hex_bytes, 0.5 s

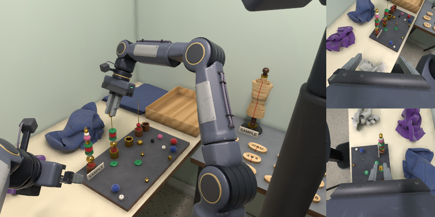R -173 486 795, -28 86 -42, -83 0 56, 14. L -245 461 452, 9 76 65, 99 0 -14, 110. Camera 1489, 2 51 86, 100 -3 0

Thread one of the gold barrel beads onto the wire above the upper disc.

6D4801A077FA7F97FAEA8800800800800800800000
